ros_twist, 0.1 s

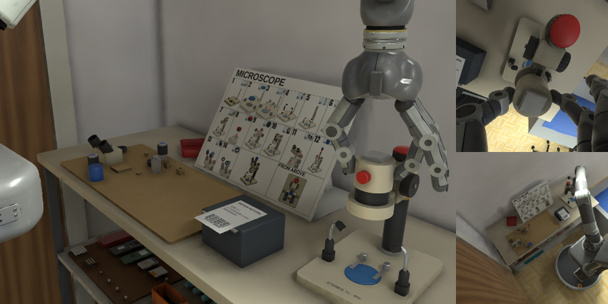R 574 -335 217, 1 -4 -100, 35 -94 4, 51, tips 0 -38 175, 30 95 176, 0 36 178, -30 94 176. Base. Camera -58 -649 473, 66 67 -34, 71 -70 1

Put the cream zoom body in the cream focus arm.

twist: {linear: {x: -0.003, y: 0.003, z: -0.025}, angular: {x: 0.00, y: 0.00, z: 0.00}}
gripper: {position: 0.036}
thumb: {thumb_x: 0.000, thumb_y: 0.000, thumb_z: 0.000}
index: {index_x: 0.000, index_y: 0.000, index_z: 0.000}
middle: {middle_x: 0.000, middle_y: 0.000, middle_z: 0.000}
ring: {ring_x: 0.000, ring_y: 0.000, ring_z: 0.000}
cmd_vel: {linear: {x: 0.000, y: 0.000}, angular: {z: 0.00}}
